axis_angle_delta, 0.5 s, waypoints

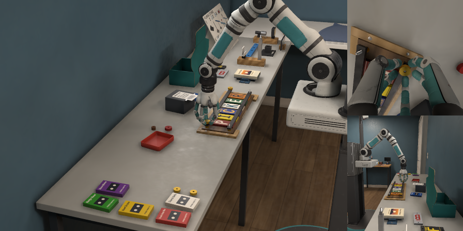R 558 -78 56, 0 -1 -100, 86 -50 0, 34, tips 0 -25 147, 23 -8 147, 15 20 146, -14 21 147, -24 -8 146. Base. Camera -37 2014 1078, 31 -85 -42, -94 -34 -1

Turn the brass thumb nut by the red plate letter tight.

position: 0.0 0.0 -0.1; rotation: 0.00 0.01 1.00 59.2; gripper: 3.4; index: 0.0 0.0 0.0; middle: 0.0 0.0 0.0; ring: -0.1 0.0 0.0; little: 0.0 0.0 0.0
